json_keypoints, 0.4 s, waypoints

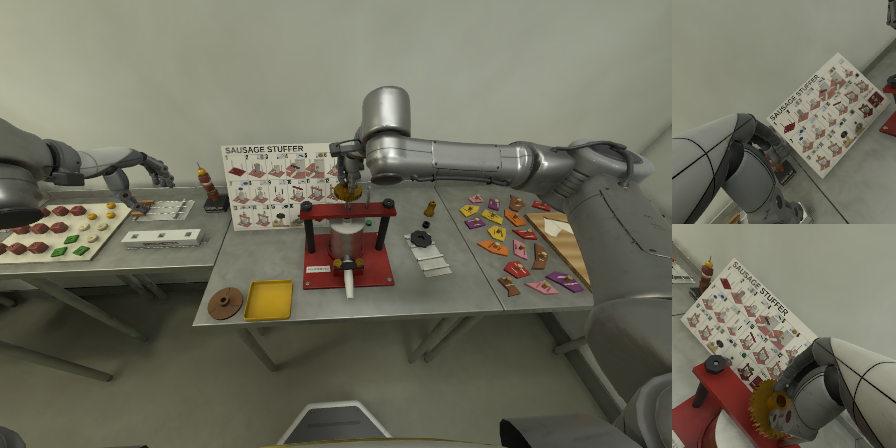R 613 -61 284, 1 0 -100, 97 25 1, 21, tips 15 31 134, 26 68 136, 6 68 135, -11 46 60. L 558 379 314, 17 -5 -98, -95 26 -17, 60, tips 12 -13 134, 25 -89 135, 7 -89 136, -11 -90 132. Base. Head -3 46. Camera 136 -3 637, 69 -4 -72, -5 -100 0
{"right": {"points": [612.4, -61.1, 404.3, 593.5, -65.8, 284.1, 633.5, -55.5, 284.5], "thumb": [15.3, 30.7, 134.3], "index": [25.6, 67.8, 135.6], "middle": [6.3, 68.4, 135.2], "ring": [-10.7, 46.3, 60.2]}, "left": {"points": [538.1, 385.1, 431.8, 520.1, 389.8, 306.7, 596.3, 369.1, 320.6], "thumb": [12.3, -12.5, 134.2], "index": [25.2, -89.2, 135.3], "middle": [6.6, -88.8, 135.7], "ring": [-11.3, -89.7, 131.8]}, "base": [0.0, 0.0, 0.000], "head": [-0.054, 0.803]}

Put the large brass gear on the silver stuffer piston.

{"right": {"points": [612.0, -61.2, 397.1, 600.5, -64.0, 277.0, 625.8, -57.5, 277.2], "thumb": [14.3, 50.7, 128.3], "index": [23.6, 57.3, 132.6], "middle": [6.6, 58.0, 131.0], "ring": [-10.7, 46.0, 60.4]}, "left": {"points": [539.2, 384.7, 432.2, 519.7, 389.2, 307.2, 596.3, 369.0, 320.4], "thumb": [12.3, -11.8, 134.2], "middle": [6.6, -89.5, 135.5], "ring": [-11.2, -89.9, 131.9]}, "base": [0.0, -0.1, 0.000], "head": [-0.059, 0.803]}
